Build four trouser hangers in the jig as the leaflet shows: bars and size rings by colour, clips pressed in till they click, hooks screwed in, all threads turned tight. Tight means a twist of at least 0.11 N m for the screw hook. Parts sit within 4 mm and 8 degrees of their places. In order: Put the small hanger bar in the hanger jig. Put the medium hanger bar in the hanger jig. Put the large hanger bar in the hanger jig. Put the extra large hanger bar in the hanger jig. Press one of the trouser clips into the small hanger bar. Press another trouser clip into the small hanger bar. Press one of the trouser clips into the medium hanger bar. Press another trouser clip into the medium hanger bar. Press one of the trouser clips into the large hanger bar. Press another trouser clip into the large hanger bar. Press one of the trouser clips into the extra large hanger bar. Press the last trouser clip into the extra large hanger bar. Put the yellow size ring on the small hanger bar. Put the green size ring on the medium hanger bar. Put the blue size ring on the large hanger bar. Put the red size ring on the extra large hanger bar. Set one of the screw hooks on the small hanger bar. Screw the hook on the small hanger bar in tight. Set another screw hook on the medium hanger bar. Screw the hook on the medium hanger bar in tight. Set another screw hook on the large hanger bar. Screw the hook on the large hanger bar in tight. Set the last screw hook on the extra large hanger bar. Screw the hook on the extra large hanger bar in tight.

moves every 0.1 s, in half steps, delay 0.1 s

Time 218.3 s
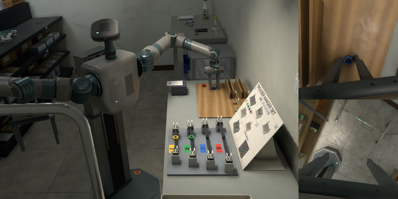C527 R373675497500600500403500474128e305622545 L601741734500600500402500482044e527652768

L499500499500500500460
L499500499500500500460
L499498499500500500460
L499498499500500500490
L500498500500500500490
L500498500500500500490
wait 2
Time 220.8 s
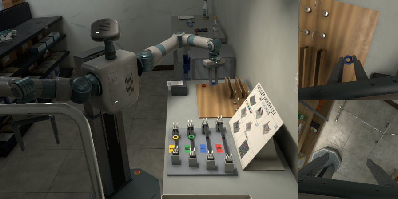C527 R373675497500600500403500474128e305622545 L591710687500600501403500475029e543651759

L468500362
L468498362497494500500
L466498363499494499500
L466498363500494500500
Re500500500 L466498363500494500500e585508383
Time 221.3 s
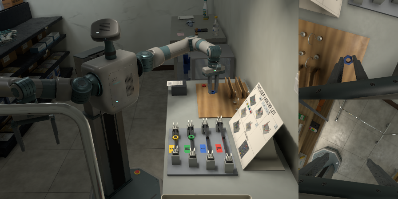C527 R373675497500600500403500474128e305622545 L584710657500600501405500470029e563653741

L466498363499494501500
L468498365
L468498365497494500500
L468498365
L466498363499494499500e548502358
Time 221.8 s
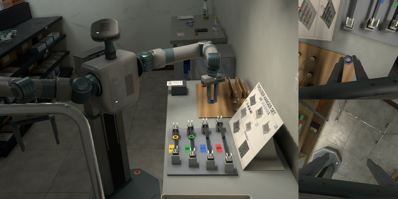C527 R373675497500600500403500474128e305622546 L577710627500600501406500466029e580655713

L466498363499494499500e539496353
L466498363499494499500
L468498365499494501500
L468498365499494501500
L468500365497494500500
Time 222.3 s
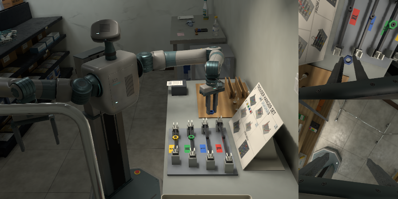C527 R373675497500600500403500474128e305622546 L570710596500600501408500462029e588655681

L468500365499494499500
L469500366
L471502370499496499500
L473508380
L479514404
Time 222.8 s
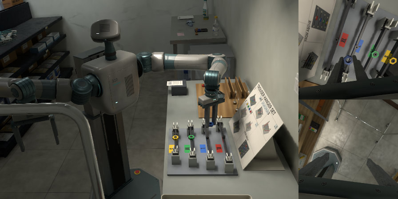C527 R373675497500600500403500474128e305622546 L563711567500600501409500458029e587656650

L484520430496498499500e480508435
L490520459e488508462
L495516482e495504485
L498510496
L500502500500500500500
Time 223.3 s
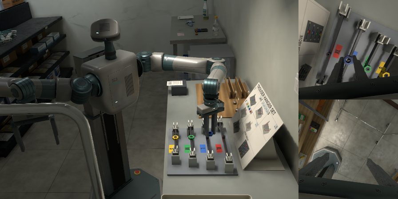C527 R373675497500600500403500474128e304622546 L560715554500600500410500457029e583657636

hold
hold
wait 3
L500498506
L501498508
hold
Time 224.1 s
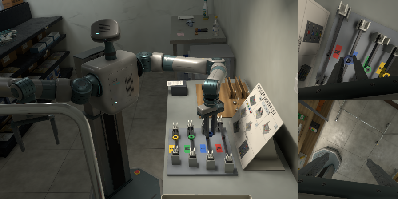C527 R373675497500600500403500474128e305622546 L560715554500600500409500457029e583657635

hold
hold
hold
L496504510
L491508519
L489512525
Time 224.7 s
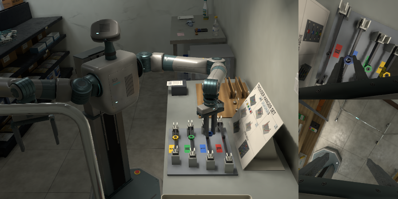C527 R373675497500600500403500474128e305622546 L560716555500600500410500457029e583657636

L489512525
L491514519
L495514512
L499514507
L499514504
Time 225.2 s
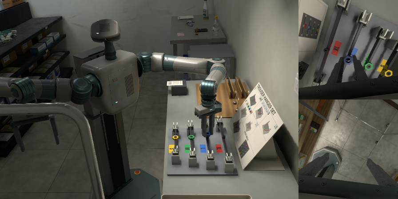C527 R373675497500600500403500474128e305622546 L558719559500600500410500457029e584659639

L499512504
L500510503
L500506503
hold
hold
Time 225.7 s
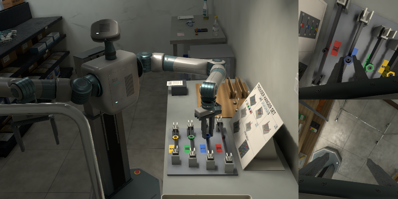C527 R373675497500600500403500474128e305622546 L558721559500600500410500457029e584661640

hold
L500506503
L500512503
L500514503
L500508503500500500514
hold
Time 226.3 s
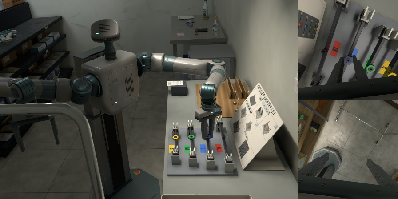C527 R373675497500600500403500474128e305622546 L558723559500600500409500457032e584662640

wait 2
L500496503
L500482503
L501464508
L505444534
L510436565
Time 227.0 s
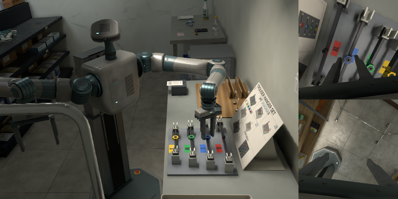C527 R373675497500600500403500474128e305622546 L559721559500600500409500457043e584661640

L517444598
L521462621
L526482633500502500500e518490628
L525492637500504500500e511492635
L525496637501504501500
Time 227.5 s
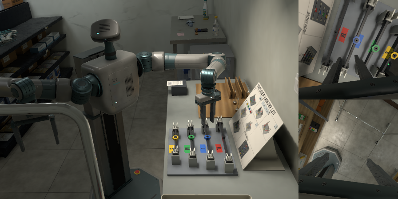C527 R373675497500600500403500474128e305622546 L562711579501600500409500458043e588656659

L524498639501504501500
L524498639501504501500
L524500639
L525500637501504501500
L525500637
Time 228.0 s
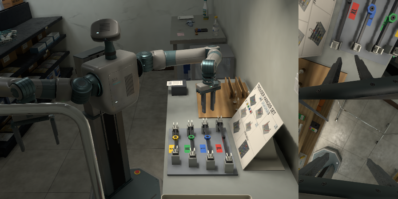C527 R373675497500600500403500474128e305622546 L568711608500600499408500460043e587656691

L525500637501504501500
L524498636
L522498637501504499500
L522498637
L520500638501504499500
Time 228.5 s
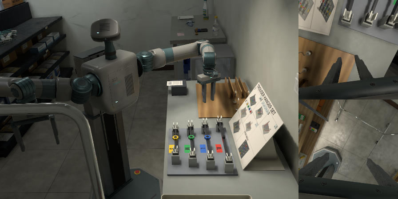C527 R373675497500600500403500474128e305622546 L574711638500600499407500463043e575655722

L520498638
L518498636501504501500
L517498638
L515498637500504500500e394488596
L511498638e390490585
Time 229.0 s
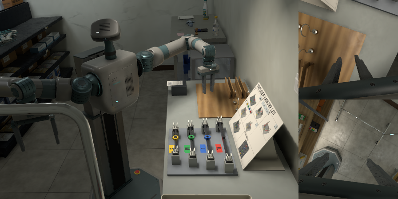C527 R373675497500600500403500474128e305622545 L578711668500600499406500466043e555652749

L511498638501504499500e391496577
L511500638
L511500638501504499500
L511500638
L513498637501504499500e408496541
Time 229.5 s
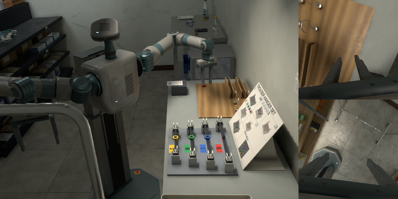C527 R373675497500600500403500474128e305622545 L581711698500600499405500468043e531650766

L513498637e418496532
L513500637503504500500e425498527
L513506637e436496521
L511522633503504500500e446500516
L510542624e454504513
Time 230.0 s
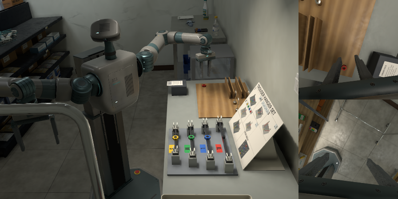C527 R373675497500600500403500474128e305622545 L584711728500600499404500471043e513649773

L509564599e468512509
L507578570501502499500e482516505
L505574539e489518504
L501560520e496514502
L501538508e500510500
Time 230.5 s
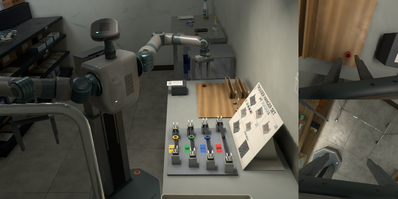C527 R373675497500600500403500474128e305622545 L586725748500600500404499473043e506651775

L500522503e500502500
hold
hold
L500500497
hold
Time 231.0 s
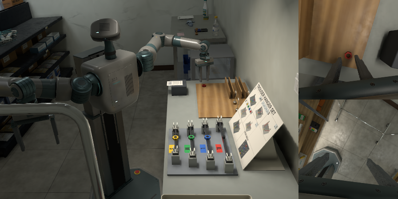C527 R373675497500600500403500474128e305622545 L586730749500600500404500473043e506652775

hold
hold
L500498500
hold
L500498497
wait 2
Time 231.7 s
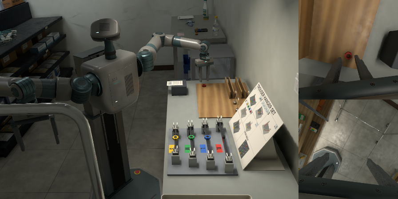C527 R373675497500600500403500474128e305622545 L586730748500600500404500473043e506652775

hold
hold
L500510500
L499520499
L499534499
L499542499500498500500
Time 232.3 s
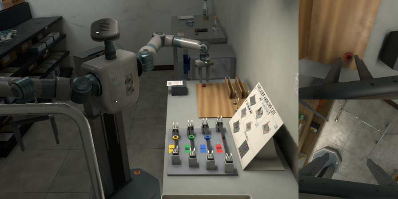C527 R373675497500600500403500474128e305622545 L586732748500600500404500473043e507653775

L500540500
L500534500
L500524500
L500514500
hold
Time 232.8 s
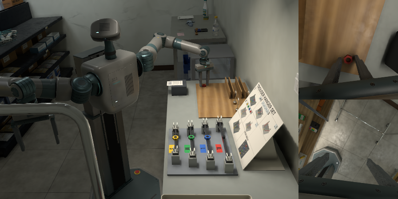C527 R373675497500600500403500474128e305622545 L586740748500600500404500472043e508653775

L500502500e497508500
hold
L500500500500500500460
L500498500500500500460
L500498497500500500460
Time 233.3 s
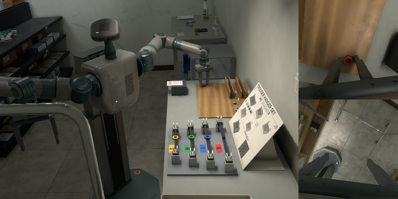C527 R373675497500600500403500474128e305622545 L586741748500600500404500472031e508655775

L500498497500500500490
L499500499500500500490
L500500500500500500490
hold
L500498500
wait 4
L500482500
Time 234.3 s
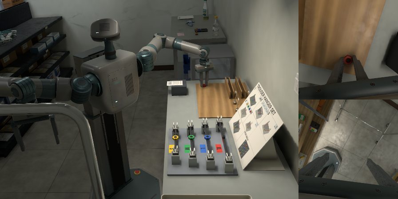C527 R373675497500600500403500474128e305622545 L586741748500600500404500472029e508655775

L500460500
L500424494
L498396487e490482502
Re500500500 L496382465e503482500
L496384441e518486495
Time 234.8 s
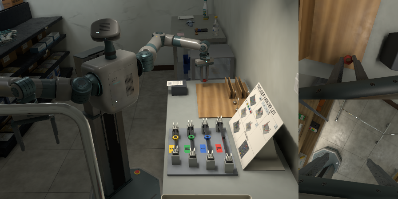C527 R373675497500600500403500474128e305622545 L586727747501600500404501472029e506652775

L497406409500498503500
L497432385
L496462368499496501500
L496482363
L496494360499496501500e583506469
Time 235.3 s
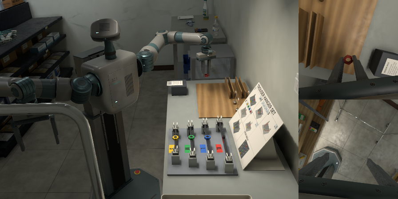C527 R373675497500600500403500474128e305622545 L586711725500600501405501470029e514649773

L494498359e593512462
L496498357
L496498360499498501500
L496498360497496500500
L494498359
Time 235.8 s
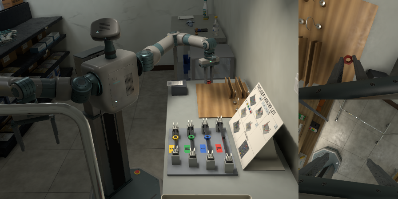C527 R373675497500600500403500474128e305621545 L585710695500600501405500468029e534650764

L494500359499496499500
L494500359500496500500
L496500360
L496498360499496501500
L496498360
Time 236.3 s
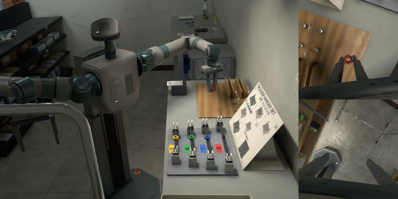C527 R373675497500600500403500474128e305621545 L584711664500600501406500465029e558652746

L496498360
L494498361499498499500
L493498360499496499500
L494498361
L494498361499496499500e557502361
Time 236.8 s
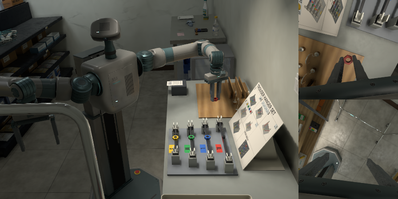C527 R373675497500600500403500474128e305621546 L583710633500600501407500463029e577655719

L496498360
L496498360499496499500
L494496361
L494498361499496499500
L494498361
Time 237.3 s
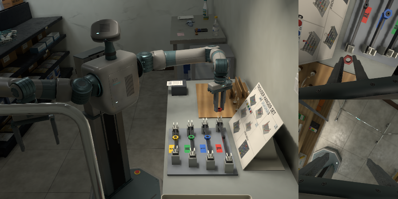C527 R373675497500600500403500474128e305622546 L582710602500600501408500461029e587656688

L494500361499496499500
L496500363
L496500363499496499500
L496504368e482492372
L498508378
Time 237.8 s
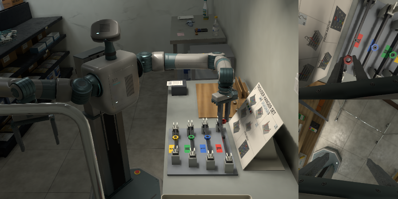C527 R373675497500600500403500474128e305622546 L581711571499600501409500458029e588656657

L498514402
L499518429
L500520460
L502516483
L501510496
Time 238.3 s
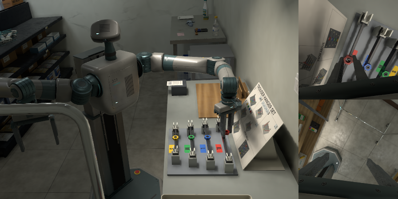C527 R373675497500600500403500474128e305622546 L581714553500600501409500458029e583656638

hold
hold
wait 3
L500498506
hold
L500498506
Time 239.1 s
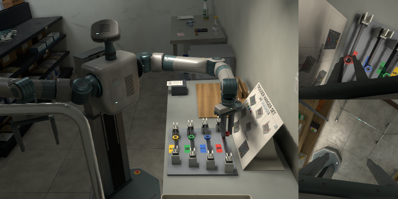C527 R373675497500600500403500474128e305622546 L581715553500600500409500458029e583657637

hold
hold
hold
L495502512
L493508520
L490512526
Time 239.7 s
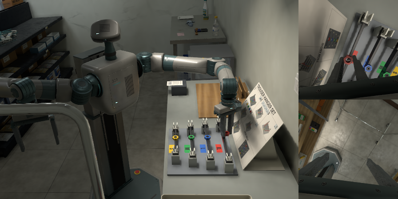C527 R373675497500600500403500474128e305622546 L581716554500600500409500458029e583657638

L490512526
L493512520
L494514513
L496514507
L499514504
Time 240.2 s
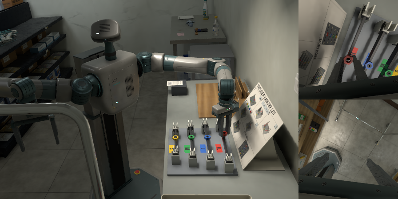C527 R373675497500600500403500474128e305622546 L579719558500600500409500458029e585659642

L500512503
L500510503
L500506503
hold
hold
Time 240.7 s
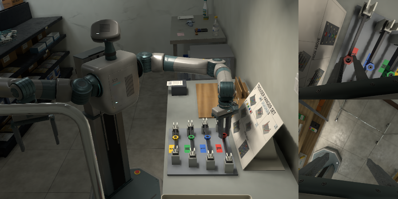C527 R373675497500600500403500474128e305622546 L579721558500600501409500458029e585661642

hold
L500506503
L500514503
L500514503
L500508503499500501514
hold
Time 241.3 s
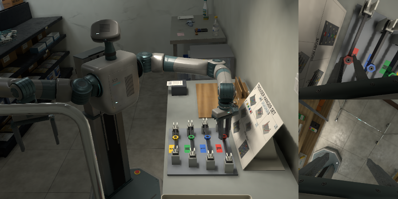C527 R373675497500600500403500474128e305622546 L579723558500600500409500458029e585662642

hold
hold
L499496501
L499482501
L500464506
L506440527499502499500
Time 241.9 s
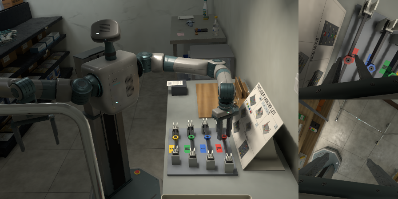C527 R373675497500600500403500474128e305622546 L579723558499600500409500458043e585662642

L512426553500504500500
L522432586500510500500e517460574
L529452609500516500481
L535474627500520500500
L536488631500522500500
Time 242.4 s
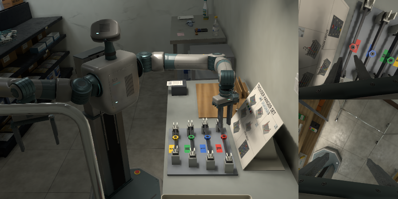C527 R373675497500600500403500474128e305622546 L582710570500600500407500462024e587655654

L535494632501522501500
L535498632501522501500
L535498632501522501500
L536498631500522500500
L540498629501522499500e479494617
